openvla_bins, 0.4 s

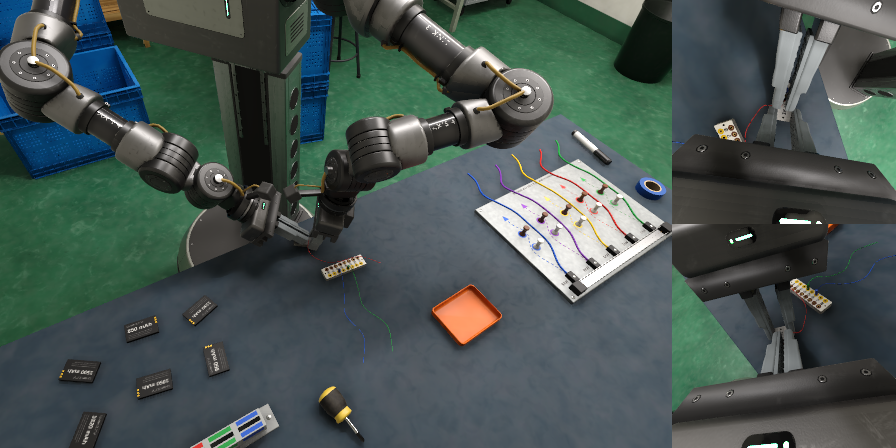R -71 25 878, 77 45 46, -6 76 -64, 4. L -44 31 890, -34 59 74, 7 -76 64, 19. Camera 1502, 8 -64 -76

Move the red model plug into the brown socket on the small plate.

129 122 121 128 128 128 0 128 128 128 128 128 128 0
